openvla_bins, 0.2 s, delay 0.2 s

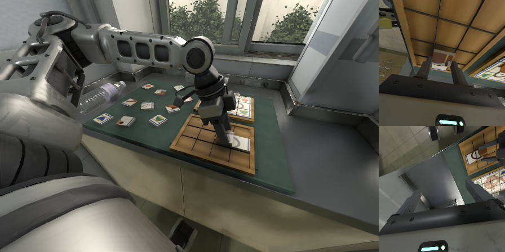R 284 -76 142, 0 74 67, -83 -38 42, 110. L 102 19 355, 41 77 49, 35 -63 70, 46. Base. Head 34 42. Camera 300, 0 -74 -67

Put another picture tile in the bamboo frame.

128 128 128 128 128 128 255 128 130 130 128 128 128 93 128 128 128 128 128
